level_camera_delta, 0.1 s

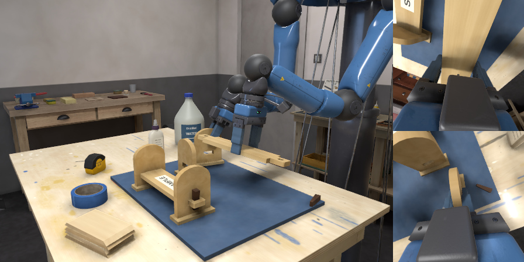R 44 305 1090, -47 87 -17, -35 0 94, 18. L 132 261 845, -15 99 -6, 68 15 72, 73. Base. Camera 412, 0 24 97, 100 2 0

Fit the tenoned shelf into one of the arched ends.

R500500500500500500482 L492523518500516495490 B500500500
